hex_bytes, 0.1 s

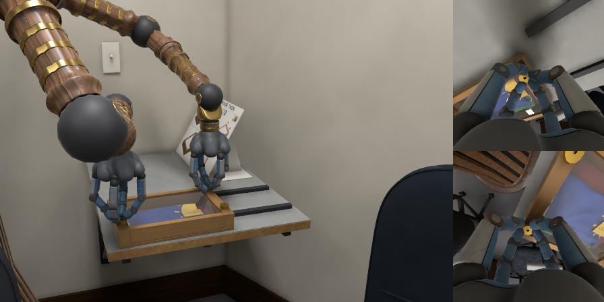R -278 509 1109, -2 100 -2, 100 2 4, 21, tips 0 -24 177, 17 0 177, 8 16 177, -19 -8 178. L -46 514 1348, 1 100 0, 80 -1 60, 17, tips 0 13 176, 20 8 178, -3 -23 179, -11 1 174. Base. Camera 587, 0 29 96, 100 -1 0

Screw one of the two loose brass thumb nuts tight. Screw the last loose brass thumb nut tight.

8058028067FC8047F1DD78007F480D8347FA8108008418137CD80080D800800800800800800FE080080080080080080080980D7F47F47F3802800800800
